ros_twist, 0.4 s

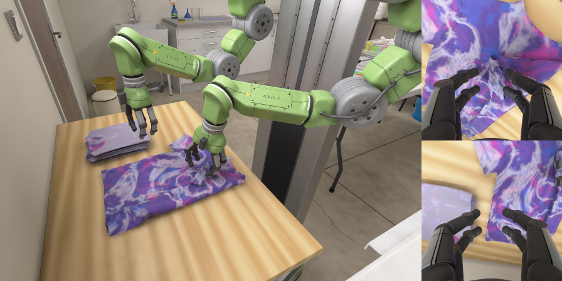R 386 -247 125, 1 0 -100, 0 100 0, 38, tips 19 -27 147, 18 27 147, -18 28 147, -18 -27 147. L 288 -58 46, 8 -20 -98, -34 91 -21, 45, tips 19 30 147, 18 -31 147, -18 -30 147, -18 30 147. Base. Camera 623 379 518, -53 -63 -57, -77 64 1

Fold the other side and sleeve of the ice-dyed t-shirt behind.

right_twist: {linear: {x: -0.005, y: -0.013, z: -0.002}, angular: {x: 0.00, y: 0.00, z: 0.02}}
right_gripper: {position: 0.039}
right_thumb: {thumb_x: 0.000, thumb_y: 0.000, thumb_z: 0.000}
right_index: {index_x: 0.000, index_y: 0.000, index_z: 0.000}
right_middle: {middle_x: 0.000, middle_y: 0.000, middle_z: 0.000}
right_ring: {ring_x: 0.000, ring_y: 0.000, ring_z: 0.000}
left_twist: {linear: {x: 0.031, y: 0.002, z: 0.017}, angular: {x: 0.00, y: -0.03, z: 0.02}}
left_gripper: {position: 0.045}
left_thumb: {thumb_x: 0.000, thumb_y: 0.000, thumb_z: 0.000}
left_index: {index_x: 0.000, index_y: 0.000, index_z: 0.000}
left_middle: {middle_x: 0.000, middle_y: 0.000, middle_z: 0.000}
left_ring: {ring_x: 0.000, ring_y: 0.000, ring_z: 0.000}
cmd_vel: {linear: {x: 0.000, y: 0.000}, angular: {z: 0.000}}
